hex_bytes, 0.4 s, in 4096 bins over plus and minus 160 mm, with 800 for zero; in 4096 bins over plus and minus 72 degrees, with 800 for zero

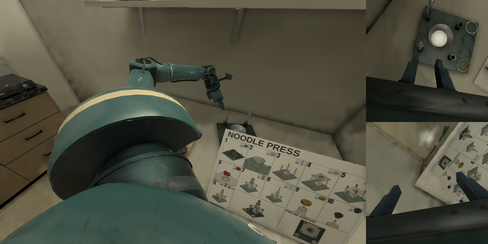R 382 229 -16, 0 100 0, -40 0 92, 110. L 215 417 601, 50 86 -2, -4 0 -100, 32. Base. Head 66 42. Camera 590, 0 66 75, 100 0 0

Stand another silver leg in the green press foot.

8008008008008008000004309FE5C66BF7FAA2DB52800800800800800
